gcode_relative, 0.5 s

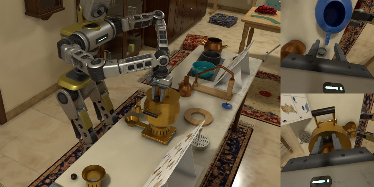R 557 -172 267, 0 0 -100, -100 -8 0, 31. L 378 258 94, -1 1 -100, -100 -2 1, 48. Base. Camera 1059 -1326 1056, -39 76 -52, 87 49 5

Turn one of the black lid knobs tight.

T1 G91 G1 X-0.6 Y0.3 Z-0.1 A0.0 B0.1 C59.5 S30.8
